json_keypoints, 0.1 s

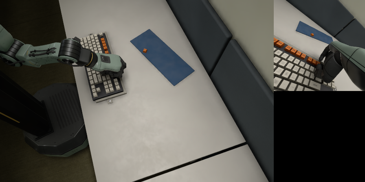R 457 -268 833, 0 0 -100, 96 -27 0, 6, tips 22 38 129, 24 74 131, 8 53 86, -13 49 77. Camera 370 -762 1620, 16 41 -90, 89 -46 -5
{"arm": {"points": [457.7, -267.8, 953.1, 444.7, -264.3, 833.2, 470.0, -271.4, 833.1], "thumb": [22.3, 38.2, 128.5], "index": [23.6, 74.3, 131.2], "middle": [8.2, 52.8, 86.3], "ring": [-13.2, 48.8, 77.4]}}

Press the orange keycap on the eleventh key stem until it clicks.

{"arm": {"points": [462.2, -268.1, 959.0, 449.3, -264.8, 839.1, 474.4, -271.5, 839.0], "thumb": [22.4, 38.3, 128.5], "index": [23.4, 74.2, 131.1], "middle": [8.2, 52.8, 88.3], "ring": [-13.1, 48.8, 77.6]}}
